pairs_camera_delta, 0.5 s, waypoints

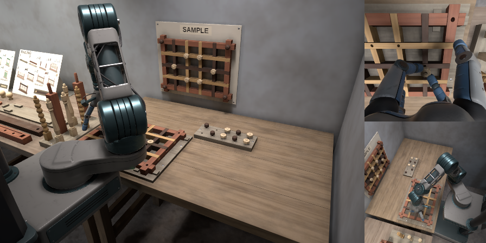R -311 8 1105, 3 88 48, -30 -45 84, 19, tips 0 -19 156, 96 0 157, 0 19 156, -96 0 157. Base. Camera 1410, -3 -87 -48

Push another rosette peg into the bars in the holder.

position x=+1 y=+8 z=+5 grip=-15 thumb thumb_x=+0 thumb_y=+11 thumb_z=-5 index index_x=+1 index_y=+0 index_z=-1 middle middle_x=+0 middle_y=-16 middle_z=-9 ring ring_x=-1 ring_y=+0 ring_z=-1 | base forward=+0 left=+0 turn_left=+0.0
